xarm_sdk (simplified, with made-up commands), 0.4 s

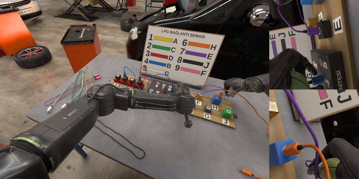R 667 -401 866, 14 -31 -94, 91 41 1, 0, tips 15 44 125, 17 53 126, 6 45 63, -10 43 56, -22 42 51. L 587 -92 885, 59 50 -63, -63 77 2, 12, tips 16 -27 124, 15 -65 125, 7 -44 65, -10 -41 58, -22 -40 53. Base. Head 12 45. Camera 104 14 1376, 69 15 -71, 21 -98 0
right.set_servo_cartesian([667.4, -401.2, 866.4, 179.7, 19.8, 114.2])
right.set_gripper_position(0)
right.move_thumb(14.8, 43.7, 125.3)
right.move_index(16.8, 52.8, 126.0)
right.move_middle(6.1, 44.7, 62.9)
right.move_ring(-10.5, 42.8, 56.0)
right.move_little(-21.9, 41.8, 51.1)
left.set_servo_cartesian([586.8, -92.2, 885.0, 178.6, 50.8, -141.7])
left.set_gripper_position(111)
left.move_thumb(15.8, -27.0, 124.0)
left.move_index(15.2, -65.4, 124.9)
left.move_middle(6.6, -43.5, 64.9)
left.move_ring(-10.1, -40.7, 58.4)
left.move_little(-21.9, -39.8, 52.7)
base.move(0.0, 0.0, 0.0)
head.move(12.1, 45.3)

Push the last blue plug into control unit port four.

right.set_servo_cartesian([664.8, -399.4, 887.9, 179.7, 19.8, 114.2])
right.move_thumb(19.0, 77.8, 108.9)
right.move_index(23.2, 18.6, 107.2)
right.move_middle(6.1, 44.5, 63.1)
right.move_ring(-10.6, 42.4, 56.2)
right.move_little(-21.3, 40.9, 51.6)
left.set_servo_cartesian([586.4, -92.7, 885.0, 178.6, 50.8, -141.7])
left.set_gripper_position(107)
left.move_thumb(14.9, -27.4, 124.4)
left.move_index(15.0, -65.2, 125.0)
left.move_middle(6.5, -43.5, 72.0)
left.move_ring(-10.1, -41.5, 64.2)
left.move_little(-20.9, -39.6, 58.4)
base.move(0.0, -0.1, 0.0)
head.move(12.0, 45.3)
